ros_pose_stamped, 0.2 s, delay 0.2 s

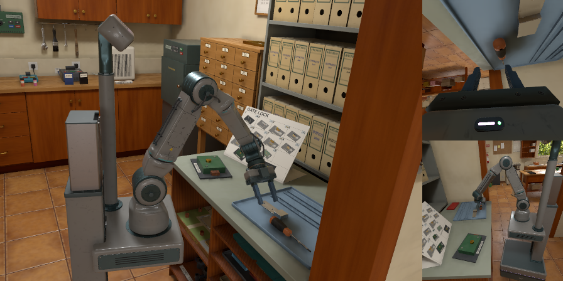R 493 -55 102, 14 -70 -71, 99 16 4, 53. Base. Camera -33 -1119 750, 25 91 -35, 97 -24 7
pose: {position: {x: 0.4929, y: -0.0549, z: 0.1017}, orientation: {x: 0.605, y: 0.697, z: -0.236, w: 0.302}}
gripper: {position: 0.0526}
base: {forward: 0.0000, left: 0.0000, turn_left: 0.000}

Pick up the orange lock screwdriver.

pose: {position: {x: 0.5085, y: -0.0383, z: 0.0771}, orientation: {x: 0.532, y: 0.737, z: -0.238, w: 0.343}}
